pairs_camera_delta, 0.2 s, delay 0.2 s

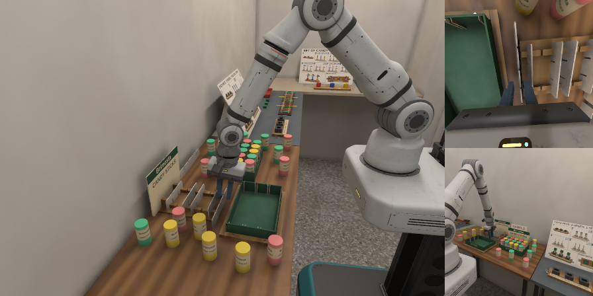R 6 149 866, -7 88 48, -96 -19 21, 20. Base. Camera 569, -4 -89 -45

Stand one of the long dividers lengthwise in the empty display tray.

position x=-1 y=+11 z=+7 | base forward=+0 left=+0 turn_left=+0.0
